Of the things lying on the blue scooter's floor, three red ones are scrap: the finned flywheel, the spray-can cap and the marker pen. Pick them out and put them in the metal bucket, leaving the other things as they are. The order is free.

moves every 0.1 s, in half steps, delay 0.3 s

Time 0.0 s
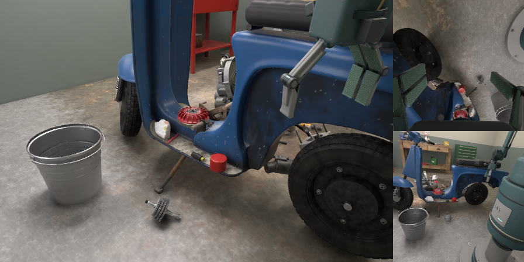C528 R564552377501599511407505463164e498349334

hold
R500506500
R500520500e500518500
R500532500e500532500
R500534500e495536497
R500522500e495526497
Re498510499
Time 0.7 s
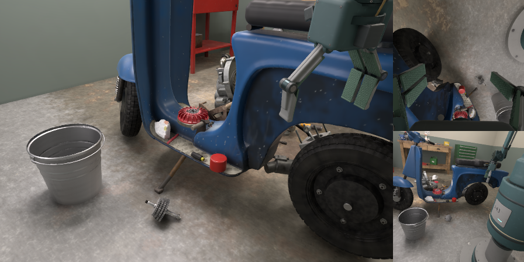C528 R564555377501599511407505463164e499350334

hold
hold
hold
hold
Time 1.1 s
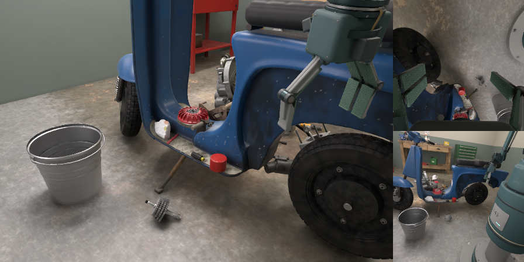C528 R564559377501599511407505463164e498356334

R489504520500488500500
R475508543501474498500
R460512565503460495500
R448514579505448495500
R438518590505440496500
